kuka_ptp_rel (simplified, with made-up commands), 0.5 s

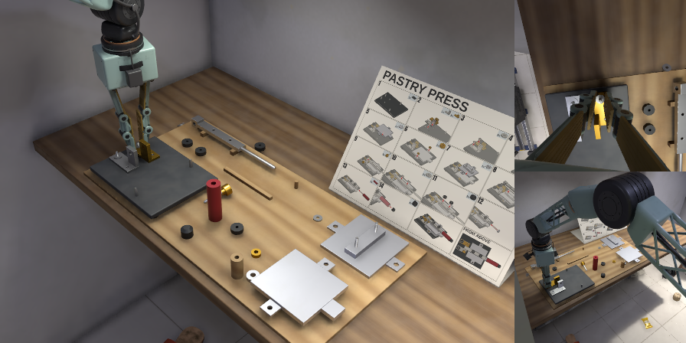R joints -10 61 67 0 52 -64, 1005 178 61, 0 0 -100, 96 -27 0, 18. Torso joints 153. Base. Camera 382 -864 844, 56 57 -60, 71 -70 0

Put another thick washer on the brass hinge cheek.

PTP_REL {A1 0.00, A2 0.08, A3 0.01, A4 0.00, A5 -0.10, A6 0.00}
GRIP(28.0)
